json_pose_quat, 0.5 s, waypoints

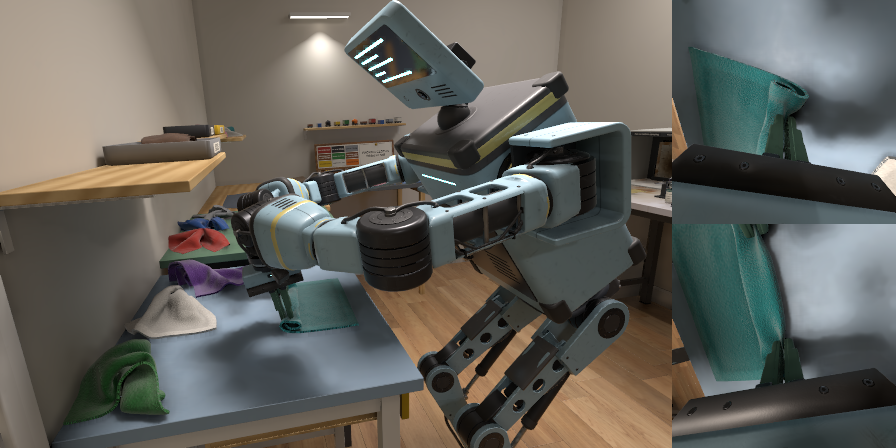R 546 -79 780, -20 22 -96, 98 0 -20, 4. L 547 65 782, -20 -11 -97, 98 -1 -20, 4. Base. Camera 570 818 1162, -18 -95 -25, -98 19 -5
{"right": {"position": [0.546, -0.079, 0.780], "rotation": [0.148, -0.708, -0.690, -0.004], "gripper": 0.004}, "left": {"position": [0.547, 0.065, 0.782], "rotation": [0.032, -0.700, -0.705, 0.109], "gripper": 0.004}, "base": [0.000, 0.000, 0.000]}

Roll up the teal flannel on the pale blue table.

{"right": {"position": [0.579, -0.079, 0.789], "rotation": [0.117, -0.707, -0.696, -0.040], "gripper": 0.000}, "left": {"position": [0.579, 0.066, 0.789], "rotation": [0.004, -0.701, -0.708, 0.081], "gripper": 0.000}}
